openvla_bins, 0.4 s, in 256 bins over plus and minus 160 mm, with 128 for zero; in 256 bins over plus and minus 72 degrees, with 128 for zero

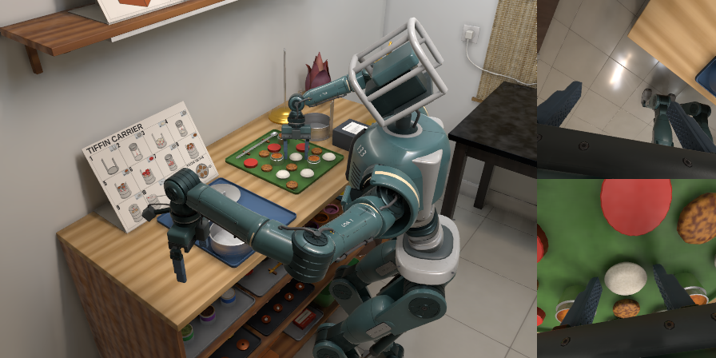R 107 -89 1928, 1 95 32, 100 1 -6, 67. L -176 186 1156, 2 82 57, 30 -55 78, 110. Base. Camera 1050, -3 -82 -57

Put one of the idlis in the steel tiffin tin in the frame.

128 128 128 128 128 128 105 128 128 128 128 128 128 255 128 128 128
